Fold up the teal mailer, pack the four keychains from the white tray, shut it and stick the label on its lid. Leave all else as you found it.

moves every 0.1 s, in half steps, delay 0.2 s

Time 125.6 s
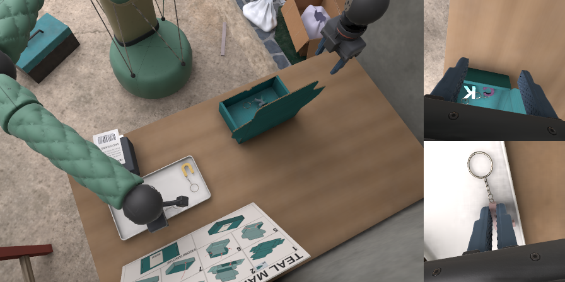C570 R465710269500600500541499409008e366640349 L590670376500600500547500412066e589621504

hold
hold
hold
R500460504
R500422504
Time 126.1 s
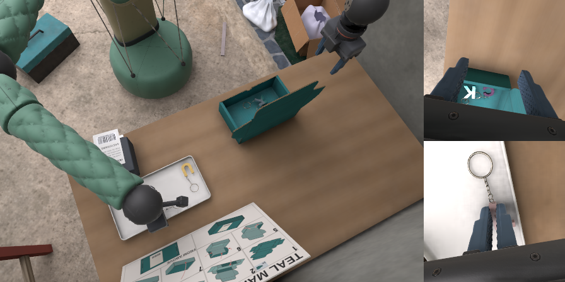C570 R465710269500600500541500409007e366640349 L590670376500600500547500412066e589621504

R501384506e530460504
R506368515500496502500
R525378545500476502500
R543410578498452502500
R559448606498438502500e513480506
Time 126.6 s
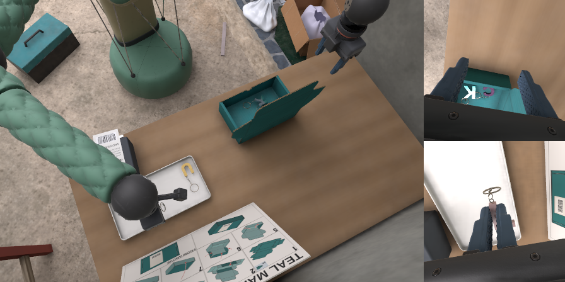C570 R467682273500600500547500412007e366629351 L590670376500600500547500412066e589621504

R566480621498436502500e520486502
R569494625498436502500e526500499
R571498628498434502500e534504498
R569500625498436500500e538502499
R571498628498436500500e544502499
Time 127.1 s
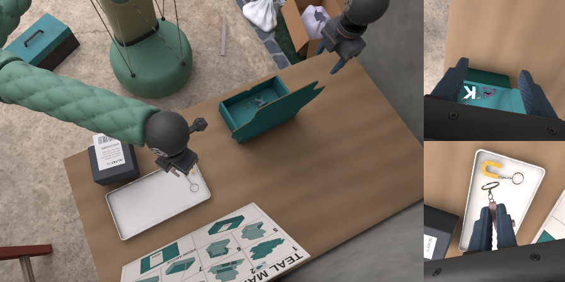C570 R485676303500600496588498453007e366624352 L590670376500600500547500412066e589621504

R569498625498436502500e557504499
R571498624500436502500e566504500
R585496611500434502500e584506502
R599494595498436500500e600506506
R615494577498440500500e619506513
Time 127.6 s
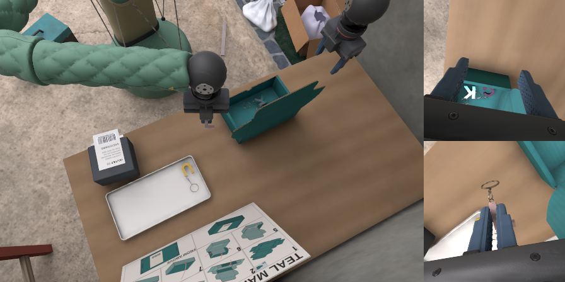C570 R505676335501600494599499512007e378622353 L590670376500600500547500412066e589621504

R626492560498448500500e632506520
R631502552500470500500e642512528
R621524547500490500500
R585568527
R552606506e566566508
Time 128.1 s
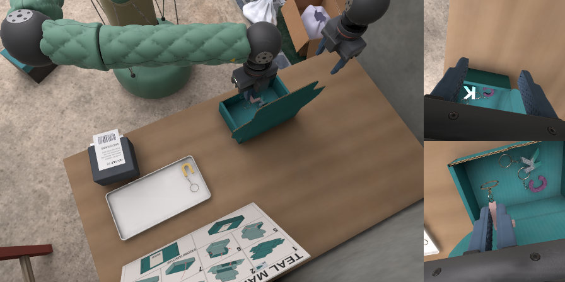C570 R538678352503600494588500547007e409622358 L590670376500600500547500412066e588621503

R521610491
R505588489
R501570492
R503552494e520538502
R503540494
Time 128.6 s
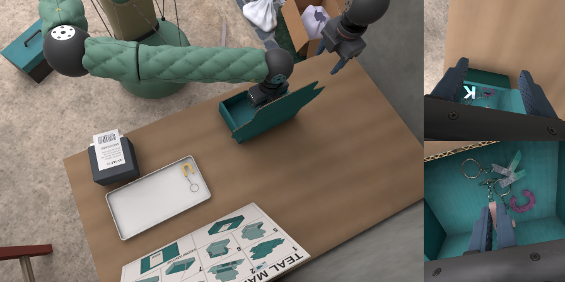C570 R546703351503600494588500547007e418635358 L590670376500600500547500412066e588621504

R501526494
R500512496
R498506498
hold
hold
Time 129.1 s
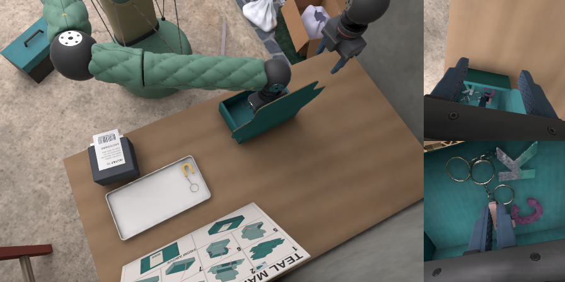C570 R547709350504600494588500547008e419638358 L590670376500600500547500412066e589621504

hold
hold
hold
hold
R496502500500500502509
